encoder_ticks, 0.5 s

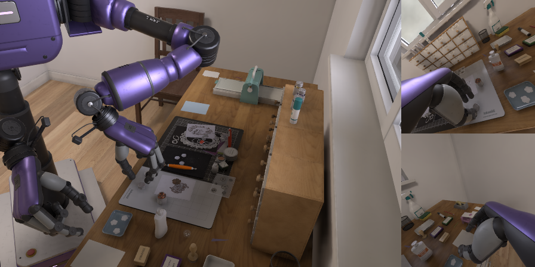R joints 85 11 -113 112 -164 81 -10, 698 136 878, 36 64 -68, 85 -52 -4, 31, tips 26 42 217, 27 122 220, 11 76 130, -17 70 116, -37 69 104. L joints 77 49 -102 133 45 -111 145, 542 374 819, 0 0 -100, -50 -87 0, 34, tips 26 -52 218, 41 -112 220, 11 -112 219, -17 -70 115, -38 -69 104. Torso joints 480. Camera 1391 146 1684, -69 39 -61, 47 88 4
3014,2171,759,3325,181,2969,1932,31,26,42,217,27,122,220,11,76,130,-17,70,116,-37,69,104,2925,2602,889,3559,2564,781,3703,34,26,-52,218,41,-112,220,11,-112,219,-17,-70,115,-38,-69,104,480

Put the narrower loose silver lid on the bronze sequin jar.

3014,2170,759,3325,180,2969,1932,31,26,41,217,27,122,220,11,76,130,-17,70,116,-37,69,105,2919,2600,887,3554,2557,785,3704,34,26,-52,217,42,-112,219,11,-112,218,-18,-70,115,-37,-69,104,480
